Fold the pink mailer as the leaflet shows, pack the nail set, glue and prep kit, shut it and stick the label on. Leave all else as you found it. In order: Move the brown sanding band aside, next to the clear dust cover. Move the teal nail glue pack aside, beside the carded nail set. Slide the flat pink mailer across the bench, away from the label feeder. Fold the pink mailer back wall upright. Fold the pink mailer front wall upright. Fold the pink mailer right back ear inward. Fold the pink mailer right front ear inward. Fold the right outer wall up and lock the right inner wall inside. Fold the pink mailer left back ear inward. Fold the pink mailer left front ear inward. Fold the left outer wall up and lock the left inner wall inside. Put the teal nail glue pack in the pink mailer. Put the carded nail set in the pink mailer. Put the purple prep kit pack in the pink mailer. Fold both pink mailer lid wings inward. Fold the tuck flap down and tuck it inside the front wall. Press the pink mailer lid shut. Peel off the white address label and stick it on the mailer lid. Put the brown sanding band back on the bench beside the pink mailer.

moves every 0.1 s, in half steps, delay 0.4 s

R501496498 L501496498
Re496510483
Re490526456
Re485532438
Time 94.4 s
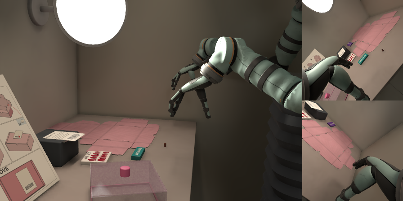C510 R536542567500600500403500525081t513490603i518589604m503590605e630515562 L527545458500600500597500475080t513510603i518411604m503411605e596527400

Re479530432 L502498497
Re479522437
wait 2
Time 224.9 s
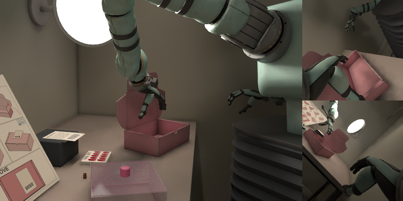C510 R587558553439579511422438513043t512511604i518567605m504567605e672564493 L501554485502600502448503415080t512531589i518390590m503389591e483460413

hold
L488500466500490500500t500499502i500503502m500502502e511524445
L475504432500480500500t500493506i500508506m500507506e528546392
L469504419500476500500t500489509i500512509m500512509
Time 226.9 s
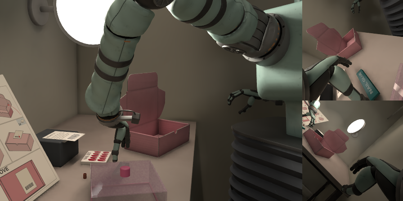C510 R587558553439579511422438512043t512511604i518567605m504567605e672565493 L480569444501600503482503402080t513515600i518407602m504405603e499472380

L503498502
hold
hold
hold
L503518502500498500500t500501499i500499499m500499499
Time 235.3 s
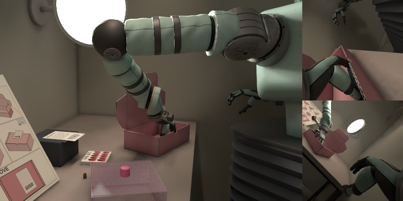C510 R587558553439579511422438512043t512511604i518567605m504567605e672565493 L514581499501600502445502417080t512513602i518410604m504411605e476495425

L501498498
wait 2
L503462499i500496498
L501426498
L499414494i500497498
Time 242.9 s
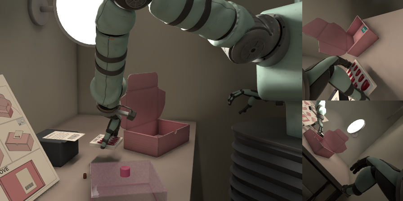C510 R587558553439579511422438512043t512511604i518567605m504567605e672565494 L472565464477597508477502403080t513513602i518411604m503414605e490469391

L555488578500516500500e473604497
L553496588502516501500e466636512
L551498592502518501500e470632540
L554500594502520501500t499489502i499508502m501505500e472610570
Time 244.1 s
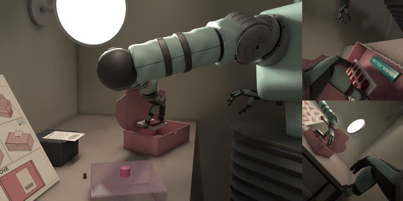C510 R587558553439579511422438513043t512511604i518567605m504567605e672565494 L503569507481597515444502417080t513512603i518411604m504413605e481514412

L501512498
hold
Lt499491502m501507501
hold
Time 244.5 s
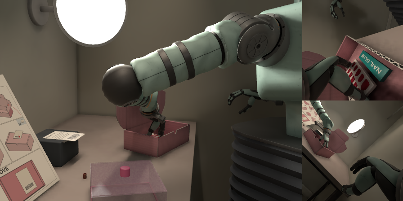C510 R587558553439579511422438512043t512511604i518567605m504567605e672565493 L503581507481597515444502417080t513512603i518411604m504413605e484520413

hold
hold
L501498498
hold
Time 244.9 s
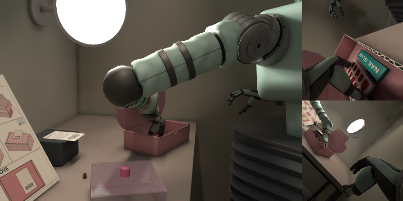C510 R587558553439579511422438512043t512511604i518567605m504567605e672565493 L503581507481597515444502417080t513512602i517411604m504413605e484520413

hold
Lt499494502i500505502m500503501
Lt500499500i500501500m500501500
Lt501500500i500498499m500499500
L501498498t501500500i500497499m500498500
Lt500501500i500497499m500497500
Lt500501500i500496499m500497499
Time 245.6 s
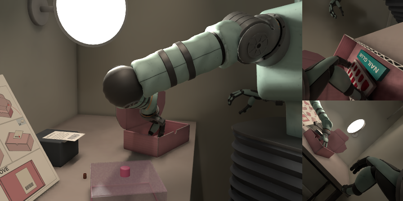C510 R587558553439579511422438512043t512511604i518567605m504567605e672565493 L503581507481597515444502417080t512515602i517412605m504414606e484520413

Lt500504497i500493496m500493496
Lt500502498i500496497m500495497
Lt500500499i500498498m499497498
Lt500498501
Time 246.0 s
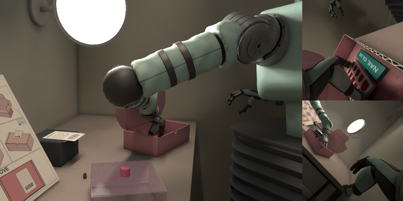C510 R587558553439579511422438512043t512511604i518567605m504567605e672565493 L503581507481597515444502417080t513516601i517409603m504411606e484520413

Lt500498501i500499499
hold
hold
hold
L501462498
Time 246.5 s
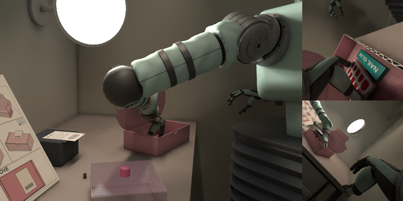C510 R587558553439579511422438512043t512511604i518567605m504567605e672565493 L503581507481597515444502417080t513516600i517410604m503406603e484520413

L501426498
L502414494
L496414483t500501499i501494497m500498499
L485432457500498500500t499505498i501489494m500494497e494428458
L474456429500496500500t499505498
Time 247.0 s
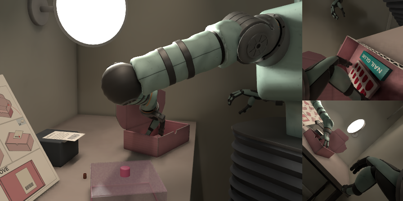C510 R587558553439579511422438512043t512511604i518567605m504567605e672565493 L503573507481597515444502417080t513516601i517410604m503406603e482516412

L468474409500494500500t499503498i500492495
L466486400498494499500t500501499i500495496
L471492412498494499500i500496497
L475494427t501501499
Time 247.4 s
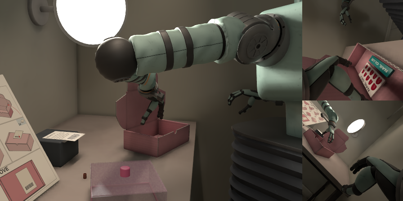C510 R587558553439579511422438513043t512511604i518567605m504567605e672565493 L500560500480597515445502416080t512518599i518405602m503403601e481506407

L479494437497498501500
L478492438497496501500
L473492435497494501500
L471490434499494502500
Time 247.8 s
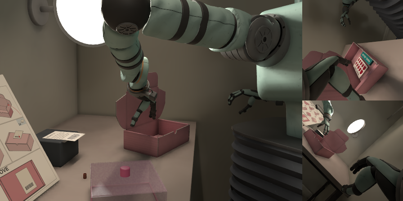C510 R587558553439579511422438512043t512511604i518567605m504567605e672565494 L492557478480597514449502414080t512520598i518402600m503400600e488475392

L465488440502490501500
L451488450504482500500
L440490471506474502500
L432490499508468505500
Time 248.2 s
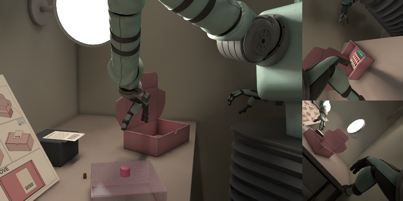C510 R587558553439579511422438513043t512511604i518567605m504567605e672565494 L486556464479597512452500412080t513521597i518402600m503400600e494460392

L432490518510466504500
L433492526510466504500
L433492531510464504500
L434492533511464502500
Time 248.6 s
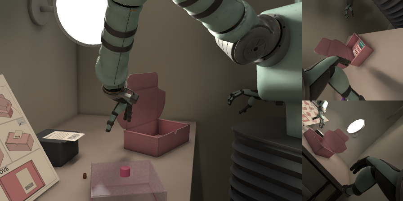C510 R587558553439579511422438512043t512511604i518567605m504567605e672565494 L472554458475596513469505405080t513521597i518402600m503400600e497459388

L438494534512464500500
L439494532512464500500
L441492533512464500500
L444492533512464500500
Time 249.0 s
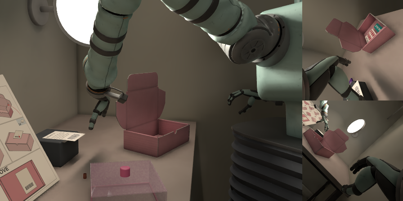C510 R587558553439579511422438512043t512511604i518567605m504567605e672565494 L456553464470595512495512401080t513521597i518401600m503400600e493464390

L445494531510464499500
L447494530509464496500e477518533
L450494530509464496500i500498498
L452494531509464496500i500498498
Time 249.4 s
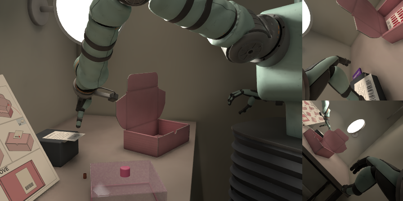C510 R587558553439579511422438512043t512511604i518567605m504567605e672565494 L444553470468594512520518404080t513521597i518401600m503400600e490469392

L458498528509464494500i500498498
L463500528509464494500i500497498
L467504526509464494500i500497497
L469504526508464491500
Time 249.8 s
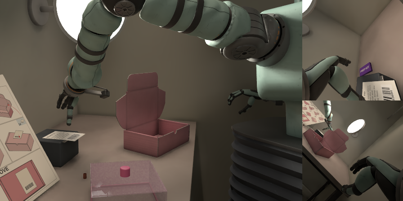C510 R587558553439579511422438512043t512511604i518567605m504567605e672565494 L430553477469595509549524416080t513521597i518402600m503400600e484474400

L471504527508466491500
L477506525506466490500
L482506524506466487500
L487506525506466487500
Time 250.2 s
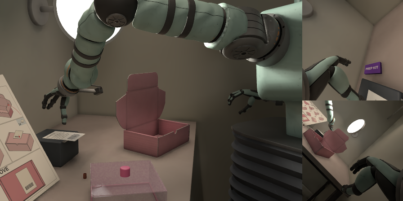C510 R587558553439579511422438512043t512511604i518567605m504567605e672565493 L423554482472596507569525432080t513521597i517402600m503400600e481478406

L491506525506466487500e489512550
L494506525504466486500
L497508527502468485500
L503508528502468482500
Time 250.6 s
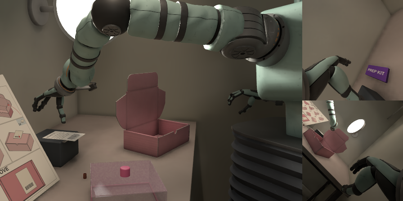C510 R587558553439579511422438512043t512511604i518567605m504567605e672565493 L417556488481598505588519457080t513521597i517402600m503400600e477483417

L503512525504470483500
L497520524504474486500
L485538524504478490500
L472554522506486499500
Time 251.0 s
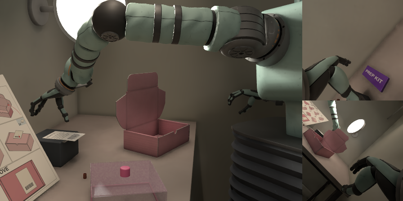C510 R587558553439579511422438512043t512511604i518567605m504567605e672565493 L416559494493600505598508482080t513521597i517402600m503400600e476485428

L474544514506494506500
L490518505
hold
L504496498500500500500
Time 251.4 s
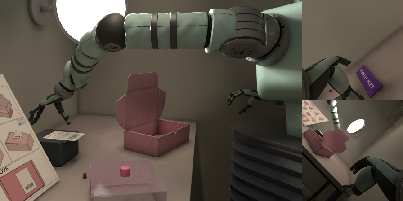C510 R587558553439579511422438513043t512511604i518567605m504567605e672565493 L413568499500600508600501498080t513521597i517402600m503400600e476493440

L503496499
hold
hold
hold
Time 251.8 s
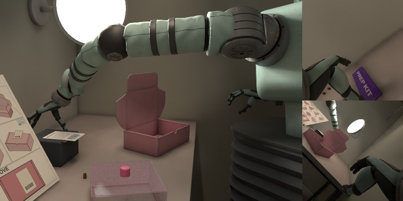C510 R587558553439579511422438512043t512511604i518567605m504567605e672565493 L411571500497600509600503499080t513521597i517401600m503400600e477496442

hold
L504494498
L503494499
hold
hold
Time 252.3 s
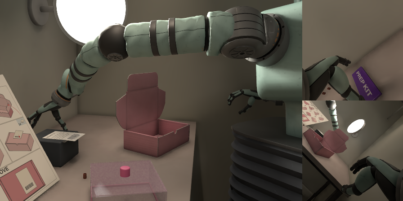C510 R587558553439579511422438512043t512511604i518567605m504567605e672565493 L411571500498600508600502499080t513521597i517401600m503400600e477496442

L503498499t500499501i500500499m500502501
L504516498t500501499i501496496m500498498
L504534498m500498498
L501538498
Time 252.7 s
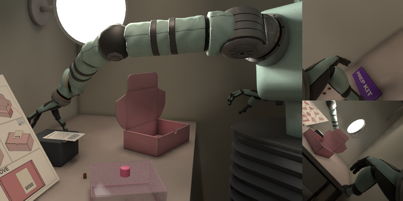C510 R587558553439579511422438512043t512511604i518567605m504567605e672565493 L411571500498600508600502499080t513521597i517401600m503400600e477496442

L501532498i500496497m500499500
L503526499i500497497
L503520499i500497497
L503508499i500497497
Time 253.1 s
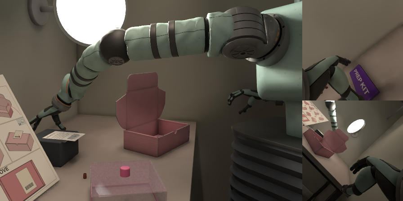C510 R587558553439579511422438512043t512511604i518567605m504567605e672565493 L411578500498600508600502499080t513522597i518400599m503399598e478500444

L503500499i500497497
Li500497497
Lt500499501i500506503m500504502
Lt500496503i500515506m500506503
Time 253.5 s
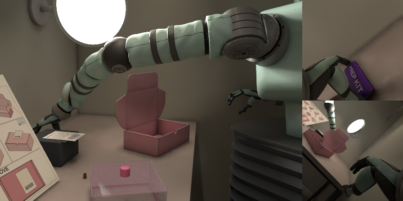C510 R587558553439579511422438512043t512511604i518567605m504567605e672565493 L411583500498600508600502499080t513522596i518400599m503398598e478504446

L503494499m500506503
Lt500496502i500505502m500505503
Lt500501499i501500500m500504503
Li500499500m500504503
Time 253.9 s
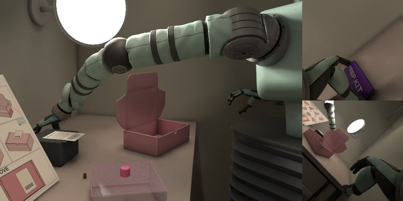C510 R587558553439579511422438512043t512511604i518567605m504567605e672565493 L411583500498600508600502499080t513521598i517408603m503402600e479504446

Lm500505503
Lm500507502
Lm500508502
hold
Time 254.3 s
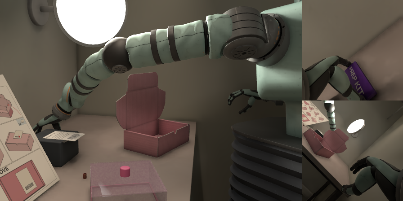C510 R587558553439579511422438512043t512511604i518567605m504567605e672565493 L411582500497600508600503499080t513521597i518411604m503405603e479504446

hold
Lm500507501
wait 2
Lm500501500
Lt500496502i500502501m500502501
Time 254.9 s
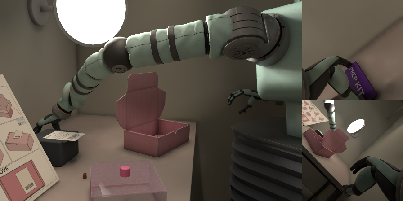C510 R587558553439579511422438512043t512511604i518567605m504567605e672565493 L411582500497600508600503499080t513522597i518411604m503408604e479504446

Lt500492504i500505502m500503501
Lt500489504i500508502m500505501
Lt500492503m500506501
Lt500493503i500510503m500508502
L504498498
L504498498t500495502i499511503
Lm500505501
L503498499
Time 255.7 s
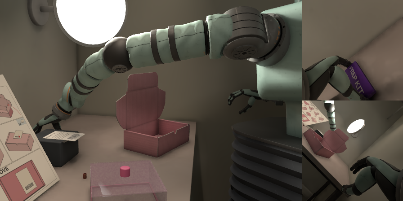C510 R587558553439579511422438512043t512511604i518567605m504567605e672565493 L411582500497600508600503499080t513515600i518411604m503408604e479504446

hold
hold
L509470496e493472488
L518440495498504499500e488446471
L534422491497514498500
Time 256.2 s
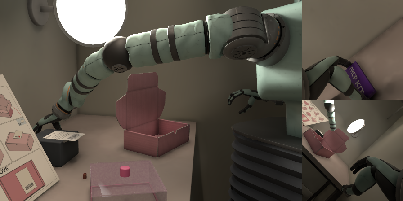C510 R587558553439579511422438512043t512511604i518567605m504567605e672565493 L411582500497600508600503499080t513516601i518412605m503411605e478504446

L549418486493524496500t499495501i500512503m500501500
L553432480493530496500
L553448477497534498500
L554462475496536500500
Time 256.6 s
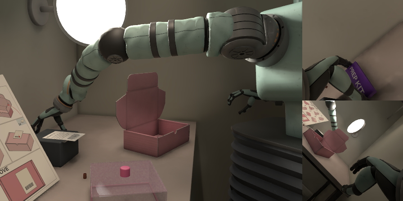C510 R587558553439579511422438512043t512511604i518567605m504567605e672565493 L415572499498600507600502494080t513516601i518412605m503412605e476494439

L552470474496536500500
L552474471496536500500
L553476470497536501500
L553478465497536501500
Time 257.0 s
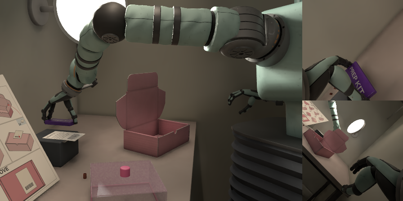C510 R587558553439579511422438512043t512511604i518567605m504567605e672565493 L426561494500600503595501470080t513516600i518412605m503412605e476483425

L554482461497538501500
L552488455498538499500
L553492451498536499500
L555494447500536500500
